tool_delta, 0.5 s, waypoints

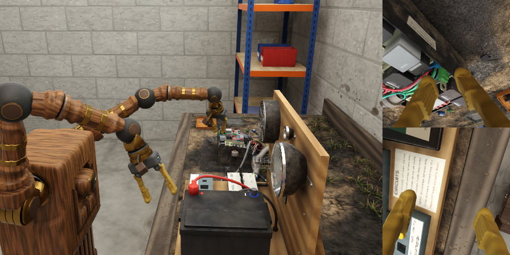R -93 529 874, 40 91 -10, -90 41 12, 71. L 132 571 1518, 16 92 36, -91 -1 42, 22. Camera 1386, 0 35 94, 100 0 0

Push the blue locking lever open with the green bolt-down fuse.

R500498495502500500500 L504500514500500454496
